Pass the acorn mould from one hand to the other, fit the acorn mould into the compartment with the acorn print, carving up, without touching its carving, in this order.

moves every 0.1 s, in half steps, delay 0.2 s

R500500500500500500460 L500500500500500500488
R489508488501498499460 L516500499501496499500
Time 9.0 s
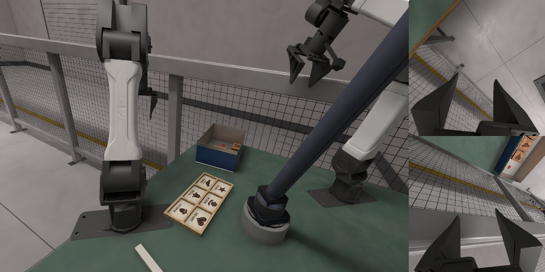C526 R583519413477588543404488475075 L447563405501600498403500477075

R474520470500494497462 L540500498503490500500
R454534449502490496500 L564500494504482499500
R436546436502488493500 L584498492506474497500
R428556430502486493500 L592498489506470497500
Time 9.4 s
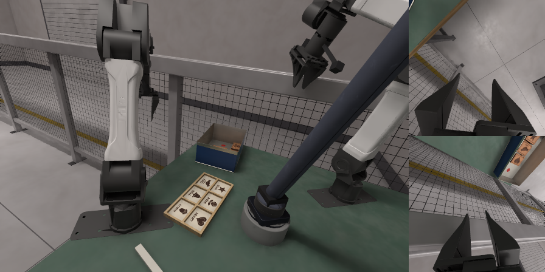C526 R580522410477588542405489472035 L451563405501600499404501473063

R424560432502484493500 L595498487503470497500
R427564435502482493500 L595500487500470497500
R425568436502478490500 L596500488500470494500
R427570435504476490500 L596498491500472494500
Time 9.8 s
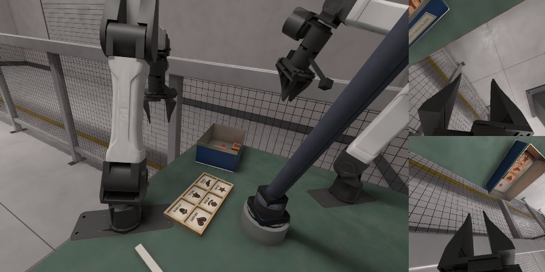C526 R566532397478589540407493463026 L469563403503600501410503456063

R428570433506476492500 L596494491500472492500
R431570428507476490500 L598490495500472492500
R435568426507476490500 L596488499500472492500
R437566425506474492500 L598490501499472493500
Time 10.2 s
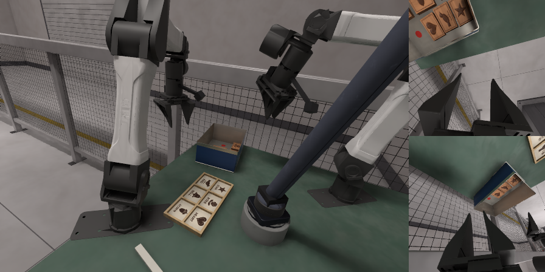C526 R551545385476589539414499450026 L487563401507600502420507440063

R438568424503472492500 L598492501497470494500
R431568428502468493500 L598498498494470497500
R424570435497466494500 L595502495493470501500
R419572453493466496500 L596506494491470503500
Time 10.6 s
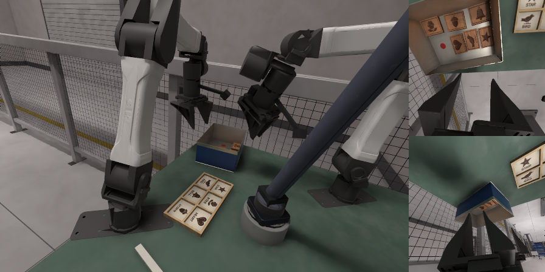C526 R539557371474589537424505435026 L505561401511599502433509426063

R417578477492466497500 L596508494490470501500
R418574495492468500500 L589508495490472501500
R425566503493472501500 L579508496490474501500
R442552506494480503500 L564506497493480501500
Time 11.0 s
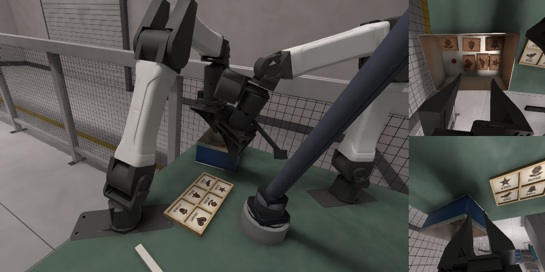C526 R523571364469591528440504420026 L523562400510599499449504414063

R457538508496488501500 L547506497494486500500
R473524506497492500500 L530504496496490501500
hold
hold
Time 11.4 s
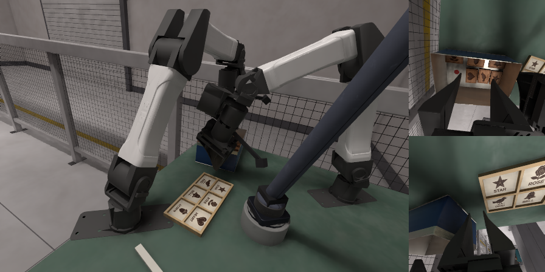C526 R513580365465591520450500413026 L534563399510599496460500408063

L503502500
hold
R490502487498496507500 L500524500500500497500
R481506466497492514500 L498558504500498494500
R482516464495492513500 L500582500
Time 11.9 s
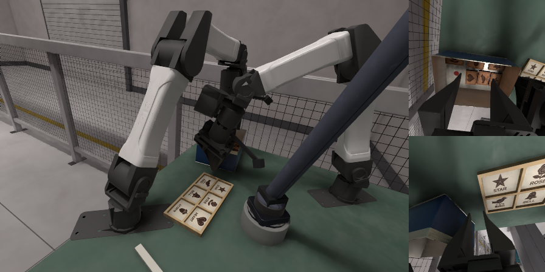C526 R512581365464591520451500413026 L535563399510599496462500408063

R492526474 L497582500497498497500
R497524491 L499564501
R500520497500498500500 L496548501499500499500
R500514494 L497530500
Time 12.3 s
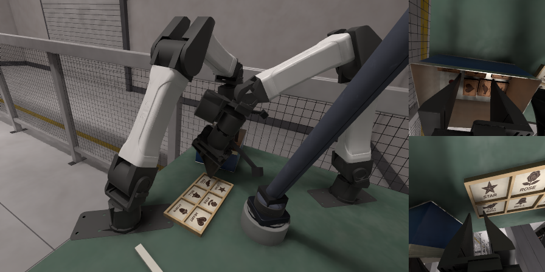C526 R510584360458589517455495411026 L535577400512599495462500407063

hold
L499510499
R503508497499500499474
hold
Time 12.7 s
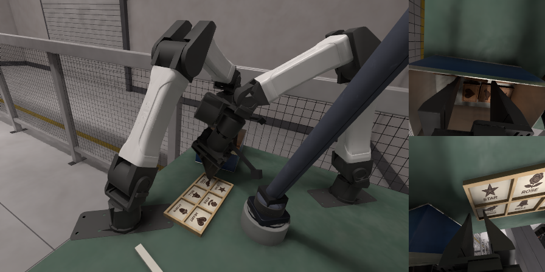C526 R509585360457589517455495411026 L535581400513599496462501407063

hold
hold
hold
hold
R500506494500494497500 L504514493499502501500
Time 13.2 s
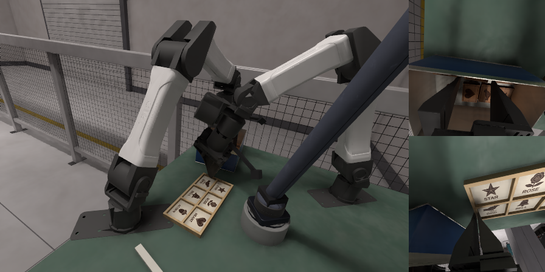C526 R509585360457589516455495411004 L535581400513599496462501407063

R495504489500488500500 L509520489499504501500
R492504486500480500500 L507524490
R491504481500476500500 L504524493
R489504480501474499500 L502522496
R489504480501476499500 L500520497
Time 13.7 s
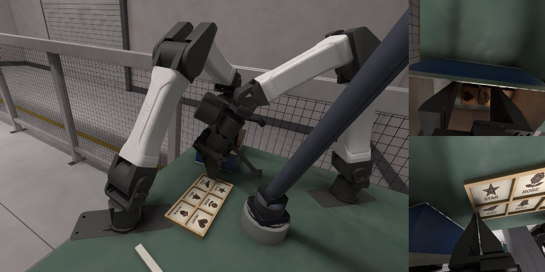C526 R509585359456589514461495408004 L536584399512599495461500408063

R491504481501478501500
R496504484500480500500 L502512496499502501488
R497506489501484499500
R497506491501488499500
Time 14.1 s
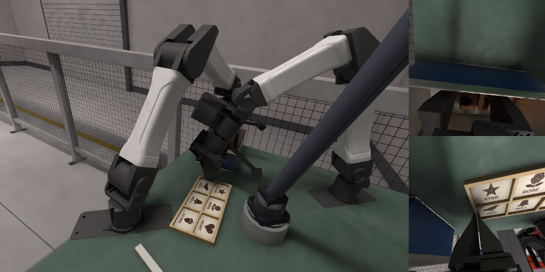C526 R507585356454588508475496403004 L536586399512599495461501408063

L499506499500500500495
hold
L502508496
hold
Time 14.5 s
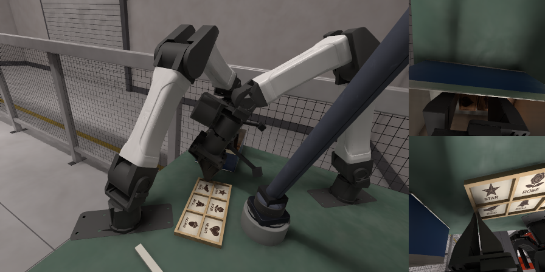C526 R506585355453588506481497402004 L536587399512599495461501408054

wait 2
R500506494499496499518 L497490503500500500500
R500504494 L494468506
R500492494500498500500 L493438507501500499500
R501476499500500500500 L490412510
R501460499501500501500 L491392508
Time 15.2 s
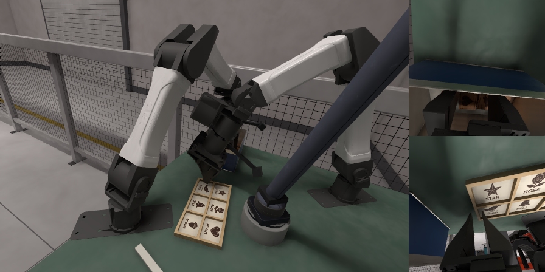C526 R506585355453588505482496402022 L535585398512599495461500408054

R503446492501500504500 L492390500503498494500
R512436489504502513500 L474416481496496484500
R522432482507502519500 L450446462492496474500
R533432477508502523500 L433470450492494466500
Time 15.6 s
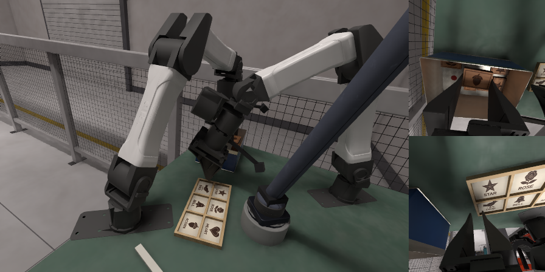C526 R507580354453588506482497402022 L533568400513599496462501408054

R537436478509502524540 L429480443492494463500
R540438484509502524540 L432486438492494460500
R537440492508504526534 L436488433492494460500
R527444516506506527500 L444496429492494460500
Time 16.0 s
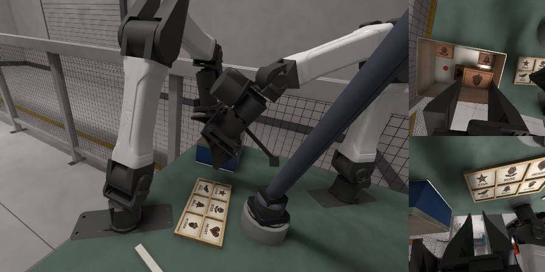C526 R512567350442581511481499402035 L522561392532594491466503406054

R510452540505508526500 L448504428494496462500
R481464549504506518500 L456510431495496463500
R456476553504504513500 L463512436495496466500
R455486543503500509500 L476508451496496476500
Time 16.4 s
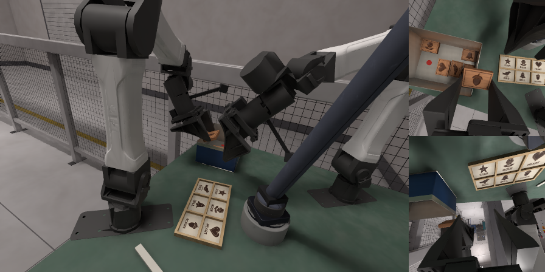C526 R517556354429568518477501403069 L509561377557582488471506405054

R465490530 L487502466497498486500
R480492517 L495498483500498492500
hold
hold
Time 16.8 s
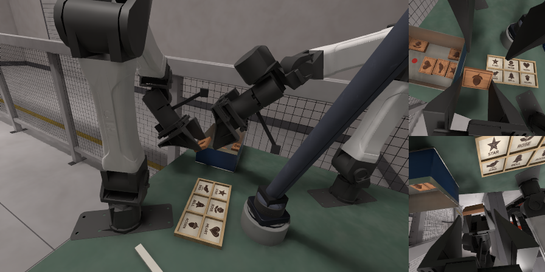C526 R510554361426565519476501403069 L505563369567573487473507404054

hold
R486506505504500502500
R476512509508498503500
R470516515
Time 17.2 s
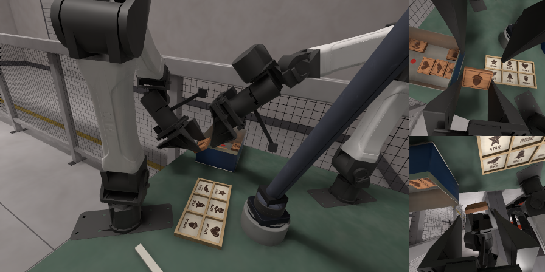C526 R509554362426565519476502403069 L505563368568572487474507404054

R471514511504498504500
R476512509
R480508505
hold
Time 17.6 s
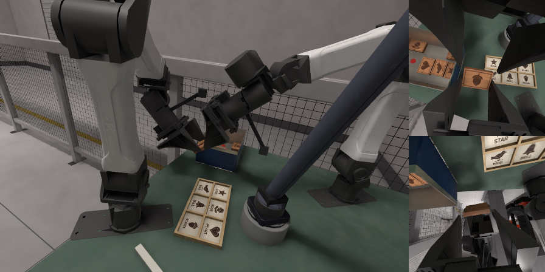C526 R504556364425562521477505403069 L505563368568572487474507404054

hold
hold
R496492501499500501494
R496490501497502503482
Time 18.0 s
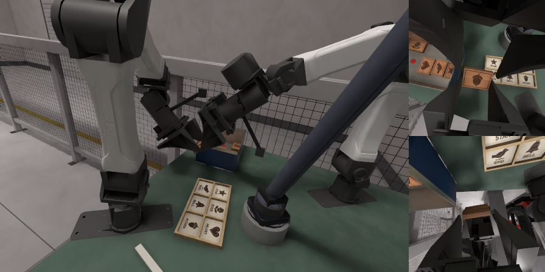C526 R503557364425562521477505403069 L505563368568572487474507404054

R497492500
R499494499499500501495
hold
hold
R497492500 L500498500501500499517
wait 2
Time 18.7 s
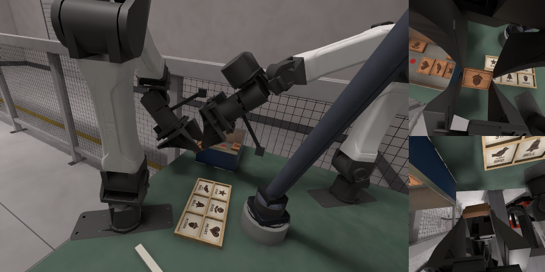C526 R503557364425562521477505403054 L505563368568572487474507404054

hold
L489502505
L467510512500498500500
R497498491497500500500 L444514523499492499500
